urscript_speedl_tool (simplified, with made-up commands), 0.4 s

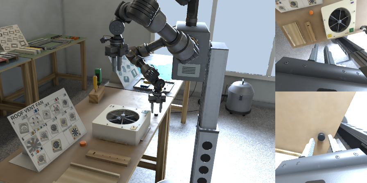R 155 842 1735, 0 100 0, 98 0 20, 46. L -90 424 1340, 0 100 0, 72 0 69, 20. Base. Camera 878, 1 38 93, 100 -3 0

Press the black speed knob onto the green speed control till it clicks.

right: speedl(in_tool([0.003, 0.001, 0.044, 0.00, 0.00, 0.00]), a=5)
right: rq_move(149)
left: speedl(in_tool([0.000, 0.000, 0.000, 0.00, 0.00, 0.00]), a=5)
left: rq_move(209)
set_base([0.000, 0.000, 0.000])
